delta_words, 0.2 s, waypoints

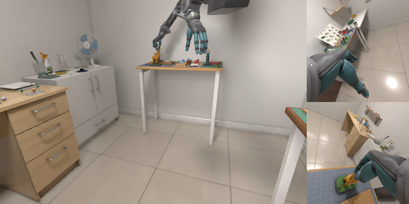R 39 81 1768, 0 100 0, -87 0 -49, 0, tips 15 38 124, 21 55 126, 6 43 74, -10 40 66. L 183 46 820, -7 100 4, -26 -6 96, 96, tips 15 12 123, 21 -106 124, 4 -106 125, -13 -107 122. Base. Camera 1063, -1 34 94, 100 3 0

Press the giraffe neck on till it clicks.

R down 5 tipaway 0 open 1t500499500i500499500m500500500r500500500 L right 0 B500500500
